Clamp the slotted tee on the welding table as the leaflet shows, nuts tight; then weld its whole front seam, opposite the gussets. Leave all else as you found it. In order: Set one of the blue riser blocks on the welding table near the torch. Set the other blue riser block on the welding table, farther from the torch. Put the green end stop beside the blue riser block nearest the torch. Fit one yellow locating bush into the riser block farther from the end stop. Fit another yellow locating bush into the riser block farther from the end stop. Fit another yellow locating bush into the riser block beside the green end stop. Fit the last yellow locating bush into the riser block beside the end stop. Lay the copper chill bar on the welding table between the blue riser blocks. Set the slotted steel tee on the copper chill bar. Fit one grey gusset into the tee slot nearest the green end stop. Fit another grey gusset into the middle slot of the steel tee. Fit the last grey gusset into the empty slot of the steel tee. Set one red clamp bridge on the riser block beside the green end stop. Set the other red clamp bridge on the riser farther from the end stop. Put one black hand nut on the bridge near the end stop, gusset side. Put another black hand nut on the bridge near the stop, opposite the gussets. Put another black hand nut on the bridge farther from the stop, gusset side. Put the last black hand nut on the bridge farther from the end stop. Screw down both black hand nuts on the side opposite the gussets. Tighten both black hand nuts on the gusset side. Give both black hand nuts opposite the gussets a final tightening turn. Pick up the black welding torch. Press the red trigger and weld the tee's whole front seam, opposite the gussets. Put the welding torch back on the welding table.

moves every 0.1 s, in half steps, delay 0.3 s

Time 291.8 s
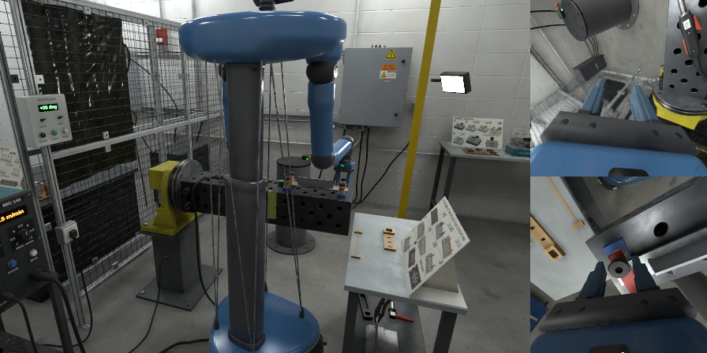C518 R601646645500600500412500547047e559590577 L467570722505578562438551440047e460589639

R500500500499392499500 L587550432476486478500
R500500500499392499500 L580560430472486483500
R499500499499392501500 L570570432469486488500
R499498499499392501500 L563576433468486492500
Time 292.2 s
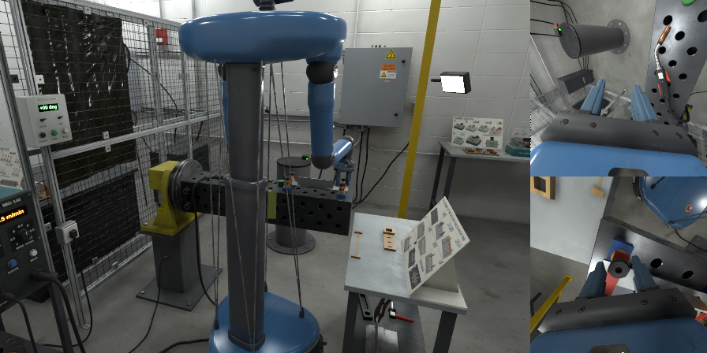C518 R601646645500600500406500467047e559590577 L488582709516585550455552427047e461591628

R500498500500392500500 L559580432467484498500
R500500500500390500500 L553582429469484502500
R500500500500394500500 L548584426469482505500
R500500500500428500500 L545586429470482509500
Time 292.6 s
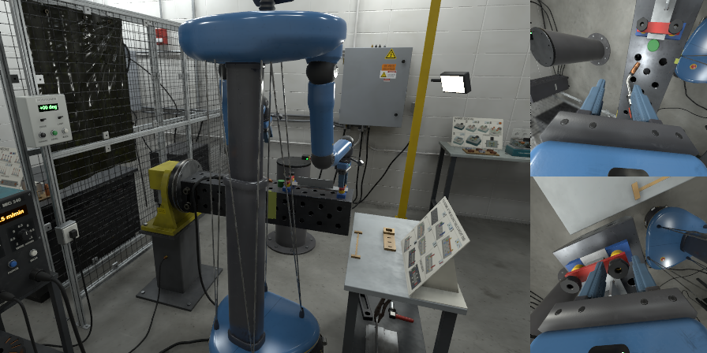C518 R600646645500600499460499408047e559590577 L504597694519592533468538413047e459592621

L543588433474482514500
R500500500500496500500 L548590443479484515500
L553590457484484512500
L551584478489488508500
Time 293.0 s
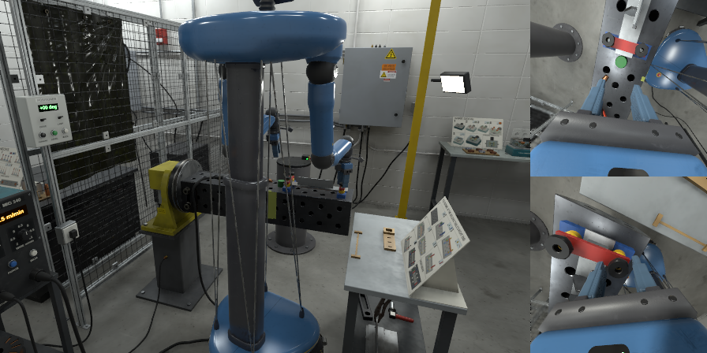C518 R600646645500600500530500405047e559590577 L515615678512598513480515403047e457592619

L544576496493494504500
L527560505
L510546504
L501526501
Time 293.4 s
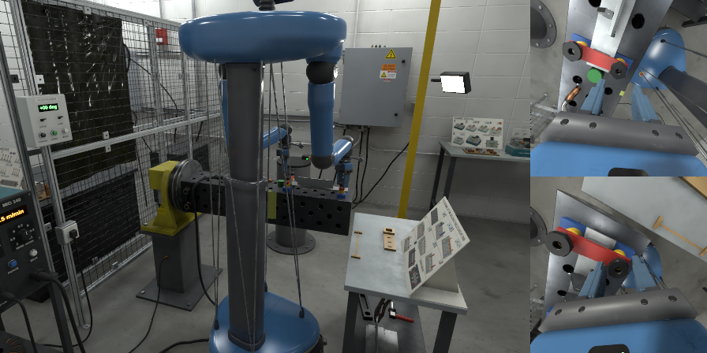C518 R601646645500600500532499405047e559590577 L525635668500600501491501400047e461591622

hold
hold
hold
hold
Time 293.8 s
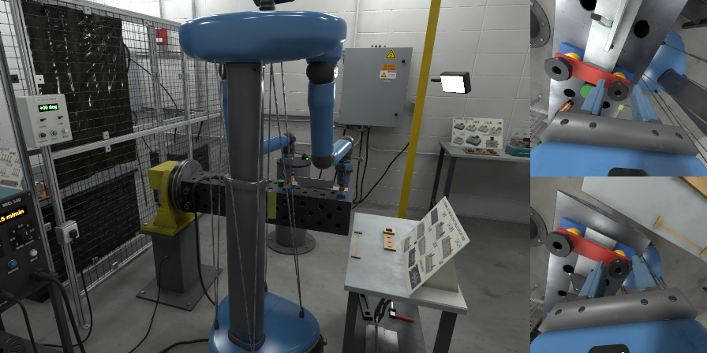C518 R601646645500600500532499405047e559590577 L529645668500600500492500400047e463591623

hold
R500500500500500500460 L500500503500498500460
R501500499500508500460 L501500504500506500460
R501498499500548500460 L503500503500550500460
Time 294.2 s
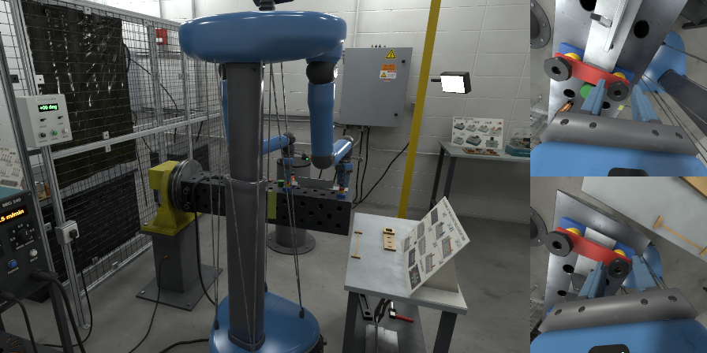C518 R600646645500600500532500405047e559590577 L529646668500600500491500400047e463591623

R500498500500592500500 L503500500500594500500
R500500500500612500500 L501500499500612500500
R500500500500616500463 L500498500500616500463
R500500500500618500500 L500498503500618500500
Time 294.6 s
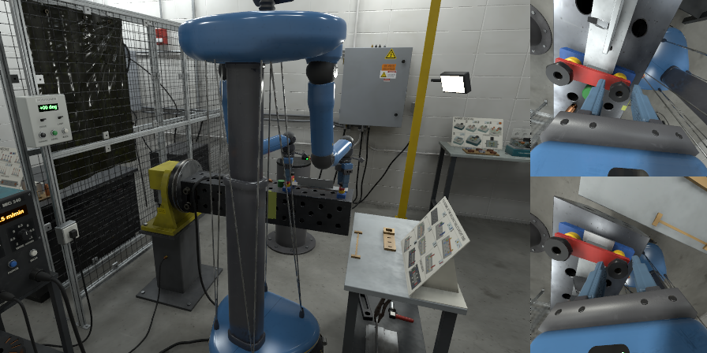C518 R601646645500600500517499401047e559590577 L529646669500600500476500403047e464591623

R500500500500618500500 L500498503501618499500
R500500500500616500500 L500498503501616499500
R500500500500618500500 L503498503500618500500
R501500501500618500500 L503498503500618500500
